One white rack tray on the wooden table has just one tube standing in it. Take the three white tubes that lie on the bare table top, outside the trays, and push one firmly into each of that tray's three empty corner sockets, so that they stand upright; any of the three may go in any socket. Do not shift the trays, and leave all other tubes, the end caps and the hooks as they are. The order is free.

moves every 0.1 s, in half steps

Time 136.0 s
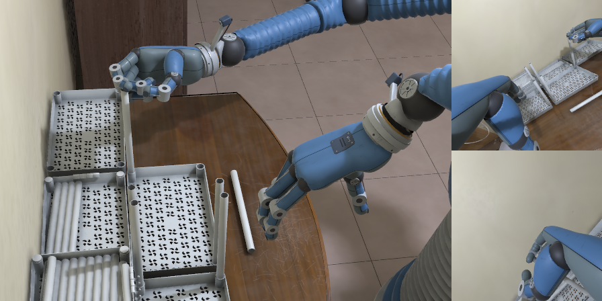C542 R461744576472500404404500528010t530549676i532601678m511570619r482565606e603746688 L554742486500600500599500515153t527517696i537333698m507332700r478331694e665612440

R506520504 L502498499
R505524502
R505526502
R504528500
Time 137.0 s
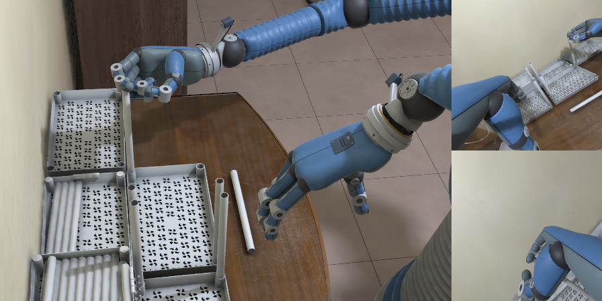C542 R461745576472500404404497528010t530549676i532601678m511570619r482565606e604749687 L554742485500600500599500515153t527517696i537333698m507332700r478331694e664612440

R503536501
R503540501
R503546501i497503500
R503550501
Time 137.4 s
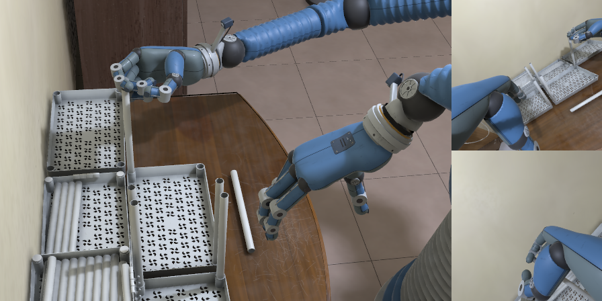C542 R461745576472500404404496528010t530549676i532600678m511570619r482565606e604750687 L554742485500600500599500515153t527517696i537333698m507332700r478331694e664612440

R503554501i496503501
R503558501
R503562501
R503564501
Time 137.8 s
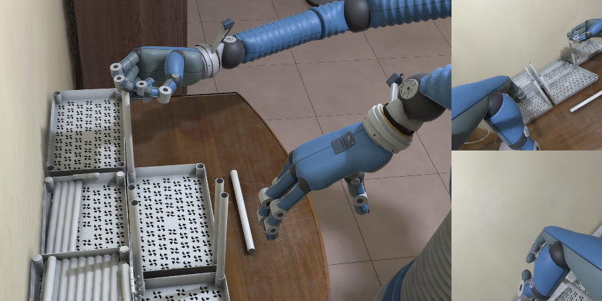C542 R461745576472500404404495528010t530549676i532601678m511570619r482565606e604751685 L554742485500600500599500515153t527517696i537333698m507332700r478331694e664613440

hold
R503562503i495503502
R503562503i495504502
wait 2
Ri495504502
hold
Ri494504502
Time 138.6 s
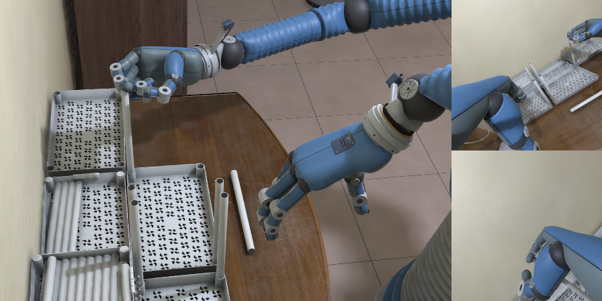C542 R461745576472501404404494528010t530549676i532601679m511570619r482565606e604752685 L554742485500600500599500515153t527517696i537333698m507332700r478331694e664613440

hold
hold
hold
hold
hold
hold
hold
R505564502
hold
hold
hold
R505564502
hold
hold
Ri495504501
hold
R505564502
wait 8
Ri494504502
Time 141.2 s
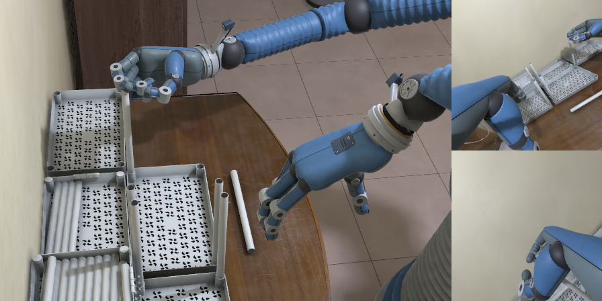C542 R461745576472501404404493528010t530549676i531602679m511570619r482565606e604752685 L554742485500600500599500515153t527517696i537333698m507332700r478331694e664613440

hold
hold
hold
hold
hold
hold
hold
hold
hold
hold
Ri495503501
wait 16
Ri495503501
hold
hold
hold
hold
hold
hold
hold
hold
hold
hold
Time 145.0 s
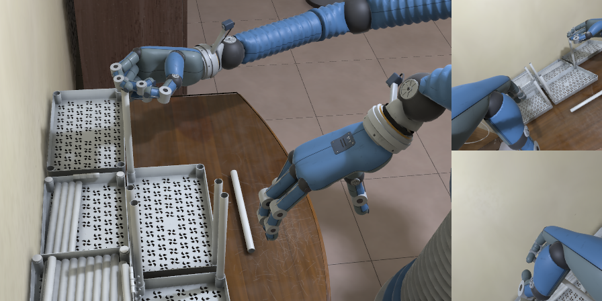C542 R461745576472501404404493528010t530549676i532601678m511570619r482565606e604752685 L554742485500600500599500515153t527517696i537333698m507332700r478331694e664613440

hold
R501564502
R500564500
R499564498
R499564494
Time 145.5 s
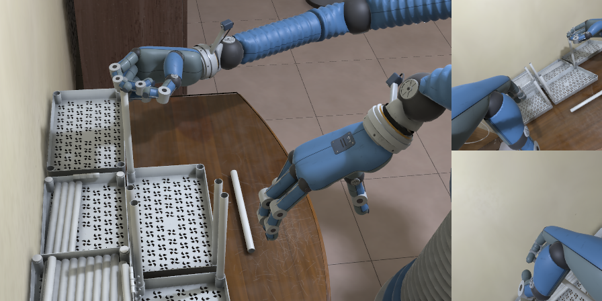C542 R460745576472501404404493528010t530549676i532601678m511570619r482565606e604752684 L554742485500600500599500515153t527517696i537333698m507332700r478331694e664613440

R504564494
R508564494
R513564499
R516564501
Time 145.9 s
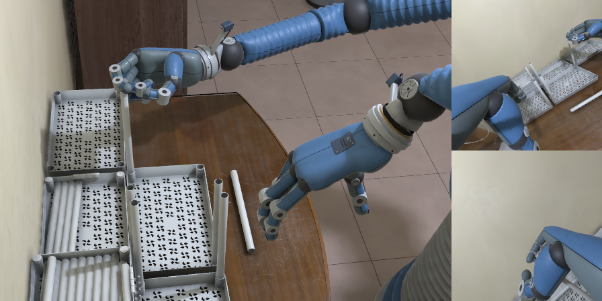C542 R461745575472501404404493528010t530549676i532602678m511570619r482565606e603752684 L554742485500600500599500515153t527517696i537333698m507332700r478331694e664613440

R516564506
R515564509
R512564512
R508564514
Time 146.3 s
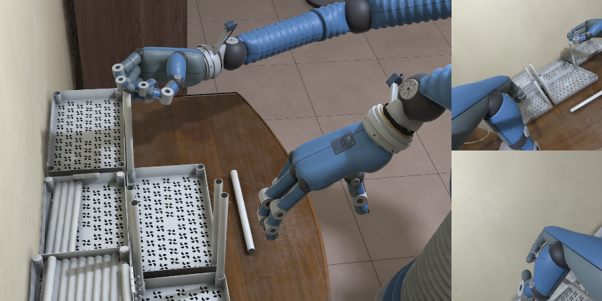C542 R462745575472501404404493528010t530549676i532601678m511570619r482565606e604752685 L554742485500600500599500515153t527517696i537333698m507332700r478331694e664613440

R504564514
R502564514
R499564512
R498564510
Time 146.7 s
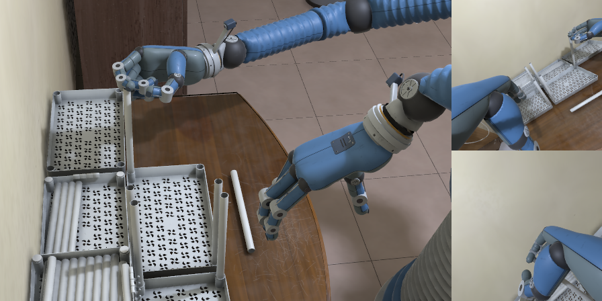C542 R462745577472501404404493528010t530549676i532601678m511570619r482565606e605752686 L554741485500600500599500515153t527517696i537333698m507332700r478331694e664613440

R494564505
R495564502
R493564499
R496564495
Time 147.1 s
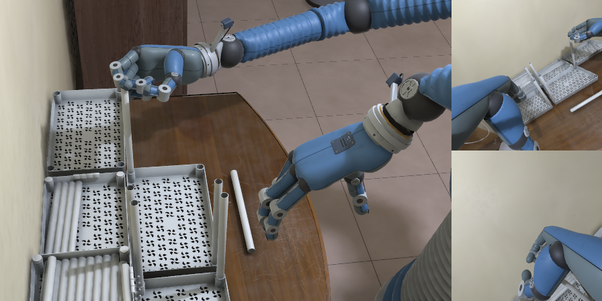C542 R460745578472500404404494528010t530549676i532601678m511570619r482565606e604752685 L554742485500600500599500515153t527517696i537333698m507332700r478331694e664613440

R501564493
R507564490
R510564493
R512564497
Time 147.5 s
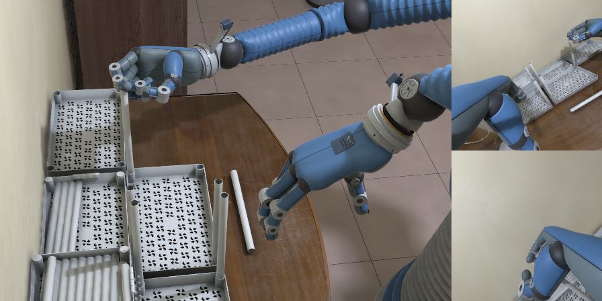C542 R460745576472501404404494528010t530549676i532601678m511570619r482565606e604752684 L554742485500600500599500515153t527517696i537333698m507332700r478331694e664613440

hold
R510564502i495503502
hold
hold
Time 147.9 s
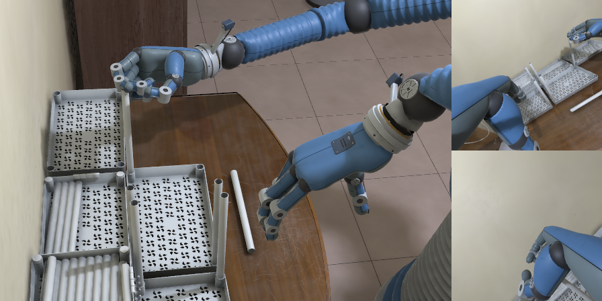C542 R461745576472501404404493528010t530549676i532601679m511570619r482565606e604752685 L554742485500600500599500515153t527517696i537333698m507332700r478331694e664613440

hold
hold
hold
hold
Ri494504501
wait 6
R503556501
R504548500
R504538500
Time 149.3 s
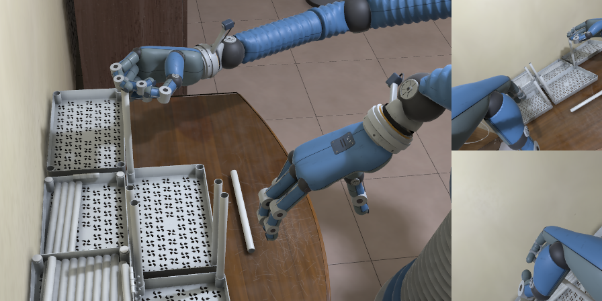C542 R461745576472501404404494528010t530549676i531602679m511570619r482565606e604752685 L554742485500600500599500515153t527517696i537333698m507332700r478331694e664613440

R505528502
R505518502
R505508502
R504500500i495502501
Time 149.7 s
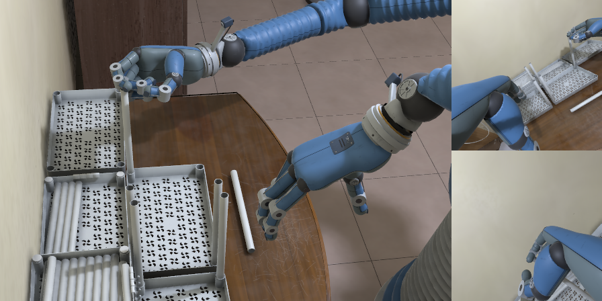C542 R461745576472501404404497528011t530549676i531603679m511570619r482565606e603749687 L554742485500600500599500515153t527517696i537333698m507332700r478331694e664613440

R504494500
R504490498
R506488499
Ri496499499
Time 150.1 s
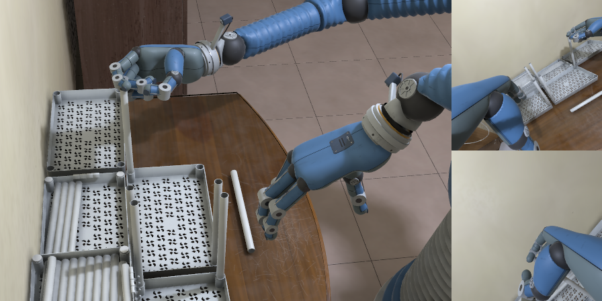C542 R461744576472500404404500528012t530549676i531605680m511570619r482565606e603746689 L554742486500600500599500515153t527517696i537333698m507332700r478331694e665612440

hold
Ri496498498
R502494499i499497498
Ri500498499
Ri500498499
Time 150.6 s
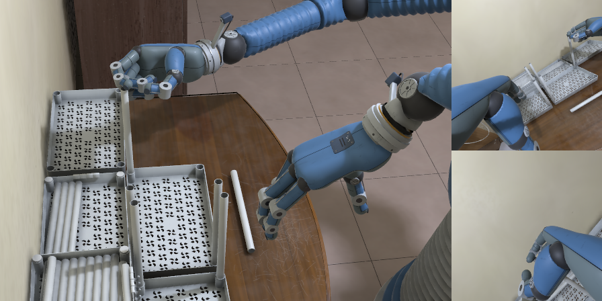C542 R461743576472500404404500528011t530549676i531603679m511570619r482565606e603744690 L554741486500600500599500515153t527517696i537333698m507332700r478331694e665612440

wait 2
R501502497
R498506496
R498510496
R499508498
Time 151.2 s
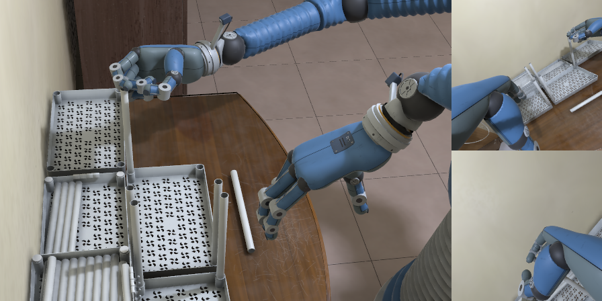C542 R461744576472500404404500528010t530549676i531602678m511570619r482565606e603745689 L554742486500600500599500515153t527517696i537333698m507332700r478331694e665612440

R502508499
R503508501
R503510501
R502512499
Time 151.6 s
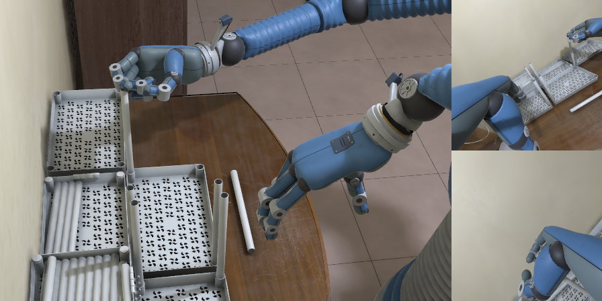C542 R461744576472500404404500528010t530549676i532601678m511570619r482565606e603746688 L554742486500600500599500515153t527517696i537333698m507332700r478331694e665612440

R502514499
R502516499i500500501
R503518501i499501501
R503520501
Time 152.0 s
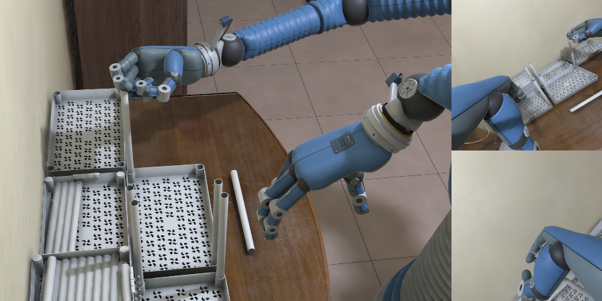C542 R460745576472500404404499528010t530549676i532601678m511570619r482565606e603747688 L554742486500600500599500515153t527517696i537333698m507332700r478331694e665612440

R503524501
R503526501
R503530501
R503534501i498502500
